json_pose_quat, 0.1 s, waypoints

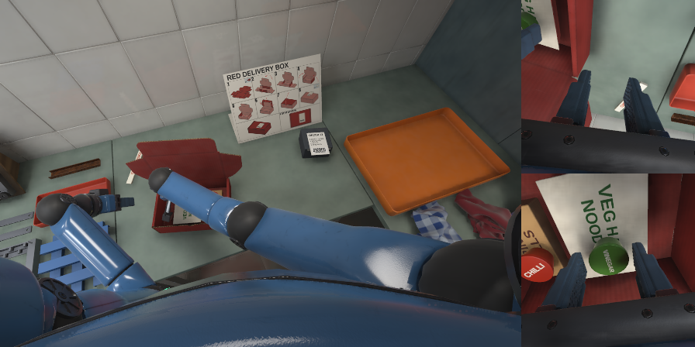R 464 244 74, 17 0 -98, 0 100 0, 55. L 426 420 160, 42 -16 -89, 0 98 -18, 40. Base. Head -5 61. Camera 96 -5 888, 49 -4 -87, -8 -100 0
{"right": {"position": [0.464, 0.244, 0.074], "rotation": [0.087, 0.001, 0.996, -0.001], "gripper": 0.055}, "left": {"position": [0.426, 0.420, 0.160], "rotation": [0.216, -0.018, 0.972, -0.086], "gripper": 0.040}, "base": [0.000, 0.000, 0.000], "head": [-0.079, 1.061]}

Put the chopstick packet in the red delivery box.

{"right": {"position": [0.454, 0.245, 0.109], "rotation": [0.089, 0.002, 0.996, 0.000]}, "left": {"rotation": [0.214, -0.017, 0.973, -0.084]}, "base": [0.000, 0.000, -0.001], "head": [-0.083, 1.061]}
